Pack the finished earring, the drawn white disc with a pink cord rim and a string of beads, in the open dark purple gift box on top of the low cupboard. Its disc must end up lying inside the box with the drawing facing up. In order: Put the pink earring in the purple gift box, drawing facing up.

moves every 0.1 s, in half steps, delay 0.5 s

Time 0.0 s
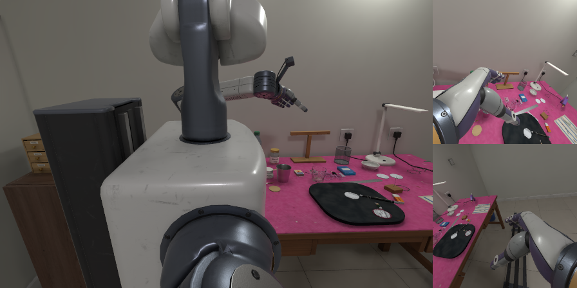C519 R609558313509567574599498489096t515488623i521606624m504606625r487607622l472604602e558580220 L579530455581558512503516401096t515512623i521394624m504394625r487393622l472396602e469524461

hold
Lm500502500
Li498500500m500519499r500511501l500502501
Li496500500m500544485r500542494l502524507
Li495500500m502554462r502563467l506554496
Lm502539457r503549448l507560467
Li498500500m502516471l505536455
Ll501509467
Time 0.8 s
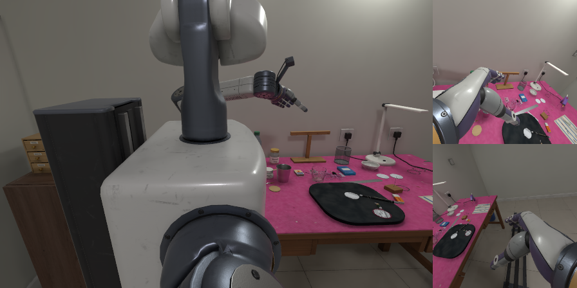C519 R609558313509567574599498489096t515488623i521606624m504606625r487607622l472604602e558580220 L579530455581558512503516401096t515512623i521394624m504394625r487393622l472396602e469524461

Lm500501494r500500496l500499486
Lt500499500i500501500m500500495r500499495l500499495
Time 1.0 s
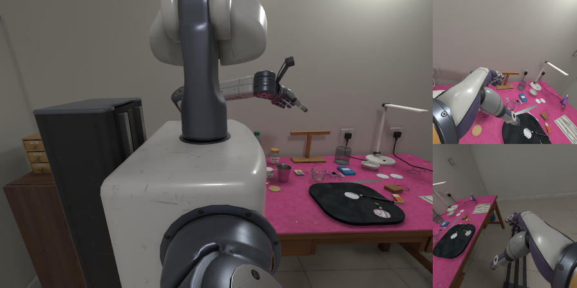C519 R609558313509567574599498489096t515488623i521606624m504606625r487607622l472604602e558580220 L579530455581558512503516401090t515512623i519395624m504418622r487412622l472404606e469524461

L513506496504508504500t500488501i500511501l500499497
L534514488511518511500t500485501i500513501
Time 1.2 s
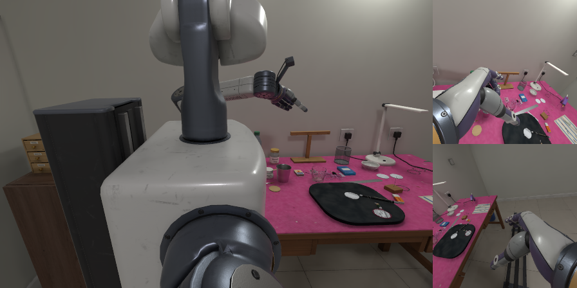C519 R609558313509567574599498489096t515488623i521606624m504606625r487607622l472604602e558580220 L579530455581558512503516401075t515512623i516395624m505449597r489452600l476440604e469524461

L556526482517526517500t500487498i500515494
L572536478520530520500t500489492i500514486
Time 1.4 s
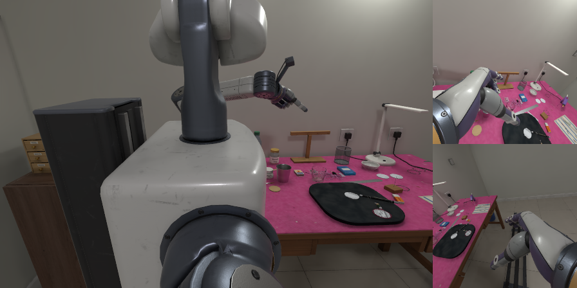C519 R609558313509567574599498489096t515488623i521606624m504606625r487607622l472604602e558580220 L579530455581558512503516401071t515512623i515395624m506457579r490461571l479462565e469524461

L579542473520532520500t501488484i501512484
L579544473519532518500t501490486i501510490
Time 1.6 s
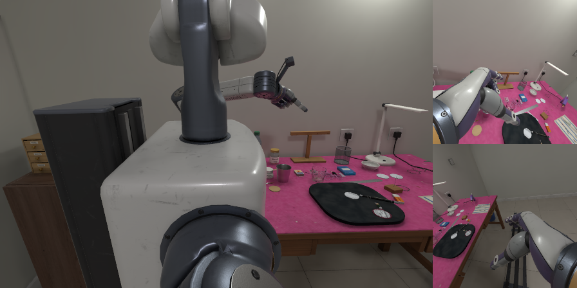C519 R609558313509567574599498489096t515488623i521606624m504606625r487607622l472604602e558580220 L579530455581558512503516401071t515512623i515395624m506457576r490461570l479462562e469524461

L577548472519532518500t500489490i501510496
L576550473520530520500t501489496i501510499
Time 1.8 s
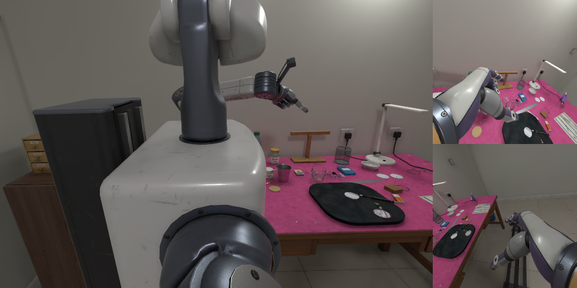C519 R609558313509567574599498489096t515488623i521606624m504606625r487607622l472604602e558580220 L581531454580560510498519402055t515502624i515405625m506457574r490460566l478461560e470524462

L575552475520530520500t501488499i501505500
L573554474519530518500t501491500i501505500
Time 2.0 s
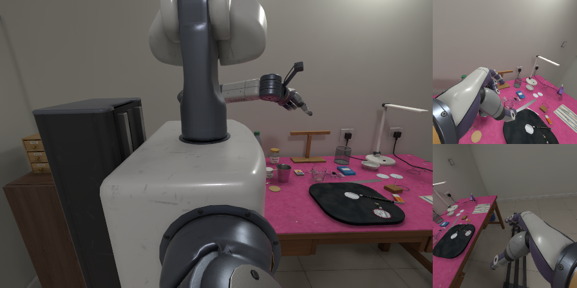C519 R609558313509567574599498489096t515488623i521606624m504606625r487607622l472604602e558580220 L587534452576564506487525404042t515494621i515416618m506457574r490460566l478461560e476525464

L573554474519532518500t499501500i500502499
L572556472519532518500t500498498i501510496m500500498r500500498l501500498
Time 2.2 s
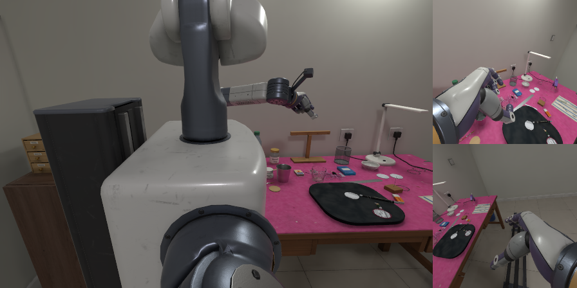C519 R609558313509567574599498489096t515488623i521606624m504606625r487607622l472604602e558580220 L595539449572569502475530408030t517486610i516423609m506457574r490460566l478461560e483528466

L572558475520530520500t500501500i500502500m500500501r499500500l501500500
L569560475521530518500t501498500m500500501r500500501
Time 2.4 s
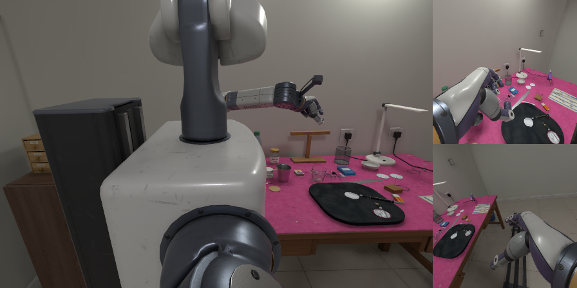C519 R609558313509567574599498489096t515488623i521606624m504606625r487607622l472604602e558580220 L600542447569572500466532412023t516481607i517428608m506457574r490460566l478461560e491533469

L569560475521532518500t501496499i501503500m500499500r500499500l500501500
L568562476519532518500t501489495i502511495m500500497r500500497l500500497
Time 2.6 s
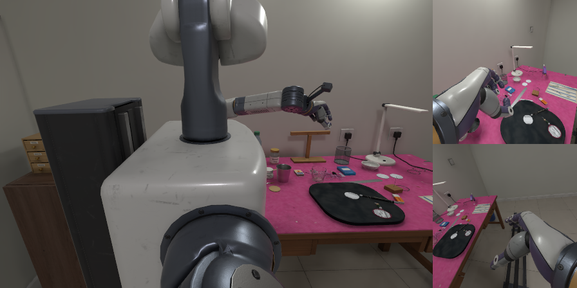C519 R609558313509567574599498489096t515488623i521606624m504606625r487607622l472604602e558580220 L609549444563578498453536419012t517472607i517432608m506457574r490460566l478461560e499539470

L566564475519530518500t500500501i500499501m500500501r500500501l500500501
L565568476519530518500m500500502r500500501l500500501
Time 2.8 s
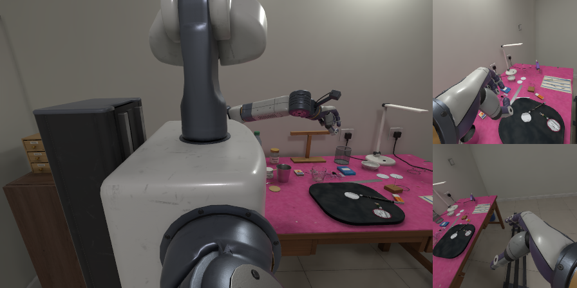C519 R609558313509567574599498489096t515488623i521606624m504606625r487607622l472604602e558580220 L615554441557582496442537427011t517473606i518436606m506457573r490460565l479461559e506547470

L562568477520530520500
L562570477520532520500
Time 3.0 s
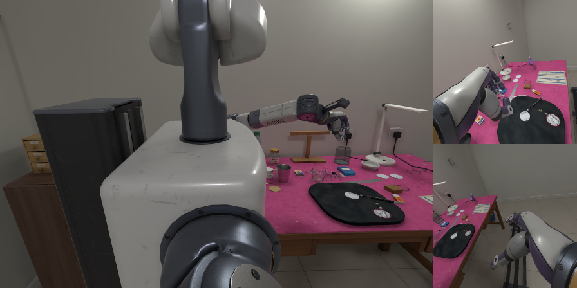C519 R609558313509567574599498489096t515488623i521606624m504606625r487607622l472604602e558580220 L620559439553585497435538434009t517472606i518437607m506457574r490460565l479461559e514555468

L558570478521532518500i499499500
L556574479520530517500
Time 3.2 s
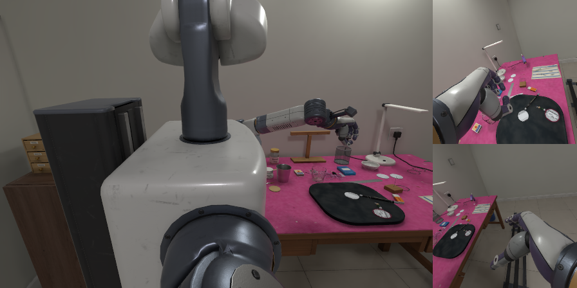C519 R609558313509567574599498489096t515488623i521606624m504606625r487607622l472604602e558580220 L627565437547588497426538444006t518469605i519439607m506456573r490460565l479461559e520560466

L553576479519530518500
L551578479519530518500
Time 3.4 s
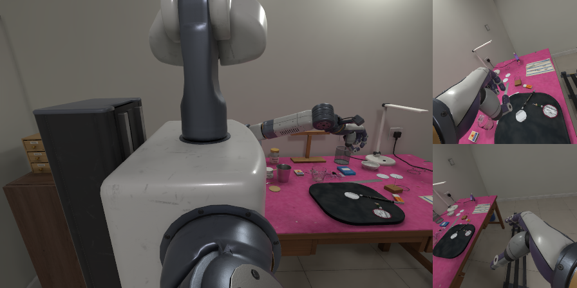C519 R609558313509567574599498489096t515488623i521606624m504606625r487607622l472604602e558580220 L634573434540592499417535456005t518468606i518438607m506457574r490460566l479461559e526565464

L546580481520532520500
L539584482520532520500e542510468
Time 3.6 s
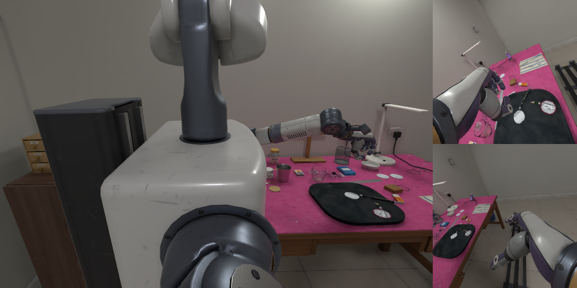C519 R609558313509567574599498489096t515488623i521606624m504606625r487607622l472604602e558580220 L640580432533594501411532468008t518470607i518437608m506456574r490460566l478461559e532568461

L532578487519530518500
L523570491520530517500
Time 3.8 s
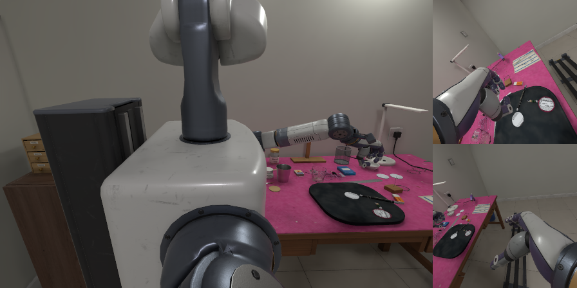C519 R609558313509567574599498489096t515488623i521606624m504606625r487607622l472604602e558580220 L645587430528596504406528479009t518470607i518436608m506456575r490460566l478461559e536571458

L514556494519528515500
L507546496514524514500
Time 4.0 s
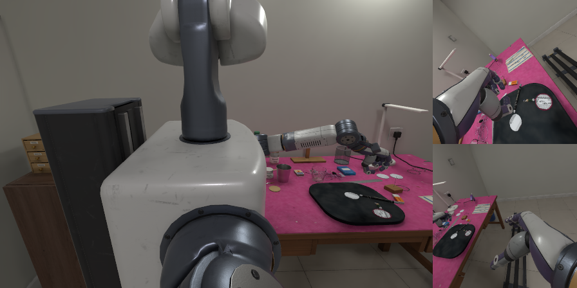C519 R609558313509567574599498489096t515488623i521606624m504606625r487607622l472604602e558580220 L649592429523597507404524488009t518470607i518436608m506456575r490460566l478461559e541573454

L504528499510516510500
hold
